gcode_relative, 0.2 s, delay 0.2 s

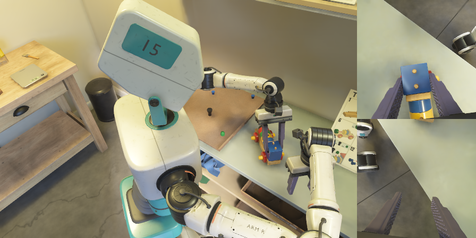R 449 -234 130, 0 0 -100, 98 -22 0, 60. L 490 -16 89, -8 -34 -94, -97 23 0, 50. Base. Camera -5 -581 987, 15 69 -70, 94 -32 -12

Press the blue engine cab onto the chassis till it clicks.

T2 G91 G1 X0.1 Y-0.1 Z-5.1 A0.0 B0.0 C0.0 S39.5
